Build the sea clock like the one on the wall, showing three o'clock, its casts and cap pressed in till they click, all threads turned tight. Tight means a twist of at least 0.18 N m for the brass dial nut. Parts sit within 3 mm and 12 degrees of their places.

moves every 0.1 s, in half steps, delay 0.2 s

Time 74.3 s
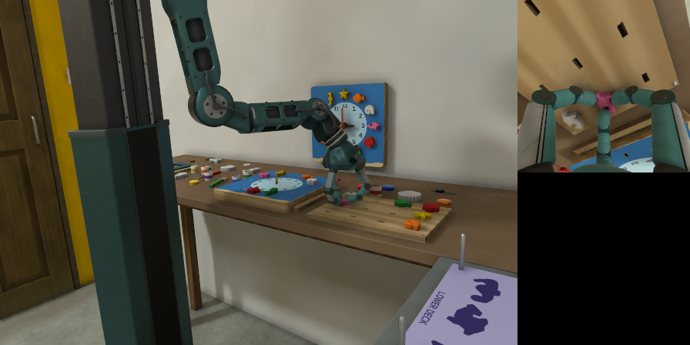C513 R549575484500600500403500523024t500478636i518510637m484509636e471507464

R502486500t500506497i491495494m506496496
R500470502t500505497i492496495m505497497
R493450509i491495494m504498498
R483438523
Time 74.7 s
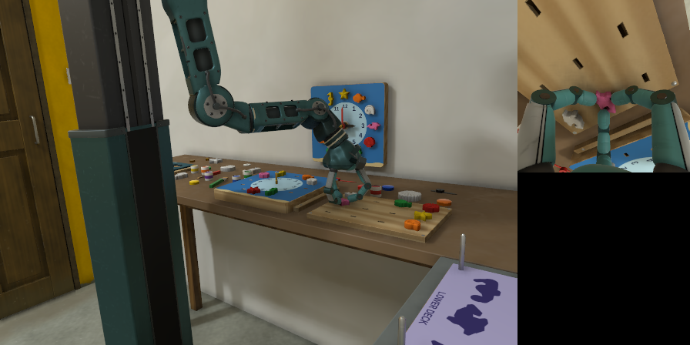C513 R549574484500600500403500523023t500480636i519511637m485509635e471507464

R467450549500498500500
R450474572i490494493m505498497
R438492586t500505496i489494492m506497496
R438498588t500506496i488493491m507497496
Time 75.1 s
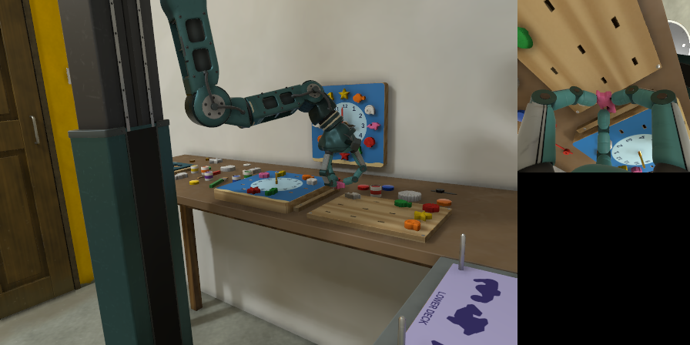C513 R546563489500600500403500523023t500480636i519511637m485509635e469507463

R445506579
R457514565m507497496
R474522540m507497496
R487526518t500504498i491495493m504499498
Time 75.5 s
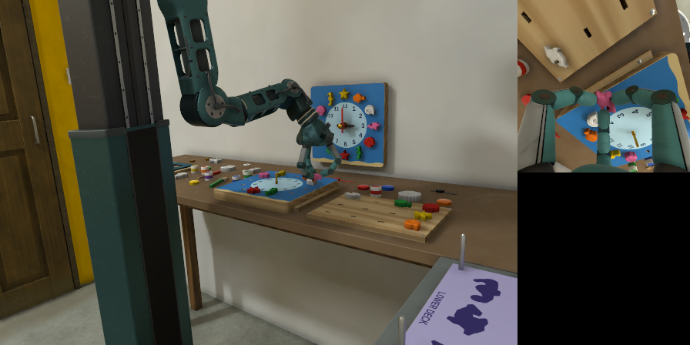C513 R534562506501600499403501523023t500480635i519511637m485509635e468507465

R497520505m504499498
R500510502m504499498
R500502500m504499499
Rm504499499
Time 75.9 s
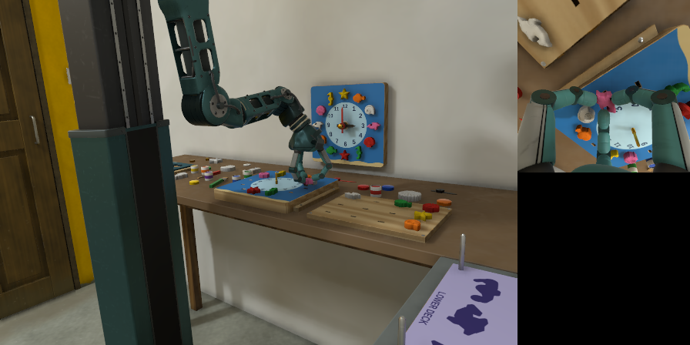C513 R530567512500600499403500523023t500480636i519511637m485509635e468507467

Rm504499499
Rm504499498
R500502500m504499498
R500506500m504499498
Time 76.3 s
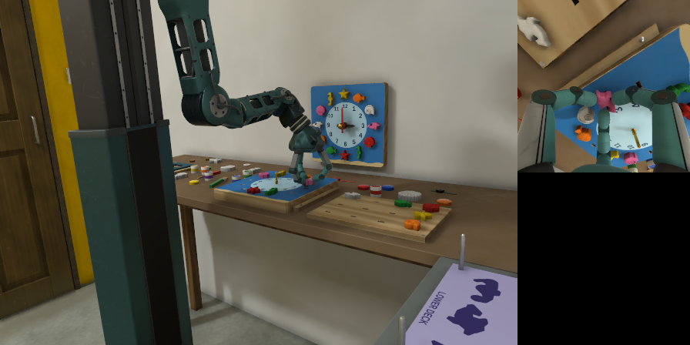C513 R530567512500600500403500523023t500480636i519511637m485509636e468507467

R500510500500498500500m504500498
R500510498m504500498
R500510498502498500500m504500498
Rm504500498
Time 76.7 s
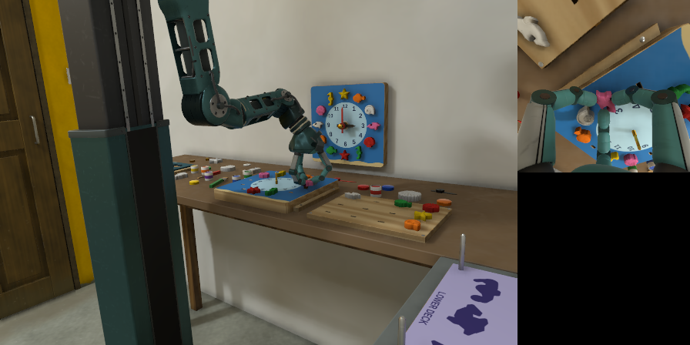C513 R530568512500600500402500522023t500480636i519511637m485509636e468507467

Rm504500498
R500500500m504500498
Rm504500498
R500502500t500505497i488493492m506499496
R500512500t500510493i482490486m513495491
R500522500t500514491i478487481m517492487
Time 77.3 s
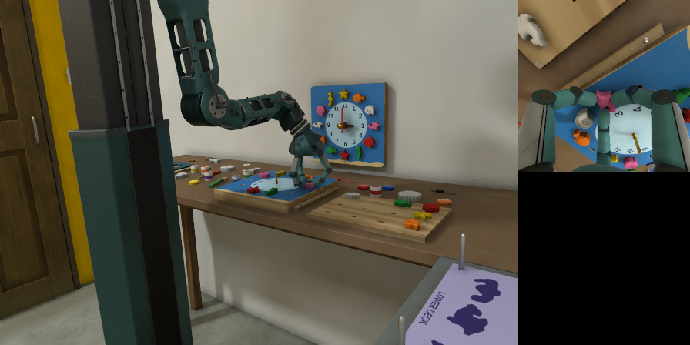C513 R530570512500600501402500521023t500480636i519511637m485509636e468507466

R498528500t500515490i477486480m519492486
R498532498t500517488i474485477m520491485
R499522496t500519486i475485478m521488481
R499508496i473485478m522487481
